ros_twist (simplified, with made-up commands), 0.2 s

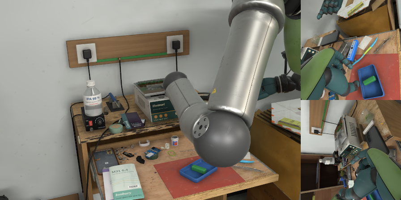R 369 103 919, -10 99 12, 84 15 -52, 47, tips 15 4 124, 15 89 125, 6 43 74, -10 40 66, -22 39 59. L 238 288 814, 0 0 -100, -64 77 0, 19, tips 15 -23 124, 15 -71 125, 7 -43 74, -10 -40 64, -21 -39 58. Camera -588 626 1265, 92 -21 -34, -24 -97 -4

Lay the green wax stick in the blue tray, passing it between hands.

right_twist: {linear: {x: 0.000, y: 0.000, z: 0.000}, angular: {x: 0.00, y: 0.00, z: 0.00}}
right_gripper: {position: 0.047}
right_thumb: {thumb_x: 0.000, thumb_y: 0.000, thumb_z: 0.000}
right_index: {index_x: 0.000, index_y: 0.000, index_z: 0.000}
right_middle: {middle_x: 0.000, middle_y: 0.000, middle_z: 0.000}
right_ring: {ring_x: 0.000, ring_y: 0.000, ring_z: 0.000}
right_little: {little_x: 0.000, little_y: 0.000, little_z: 0.000}
left_twist: {linear: {x: 0.000, y: -0.002, z: 0.045}, angular: {x: 0.00, y: 0.00, z: 0.00}}
left_gripper: {position: 0.019}
left_thumb: {thumb_x: 0.000, thumb_y: 0.000, thumb_z: 0.000}
left_index: {index_x: 0.000, index_y: 0.000, index_z: 0.000}
left_middle: {middle_x: 0.000, middle_y: 0.000, middle_z: 0.000}
left_ring: {ring_x: 0.000, ring_y: 0.000, ring_z: 0.000}
left_little: {little_x: 0.000, little_y: 0.000, little_z: 0.000}
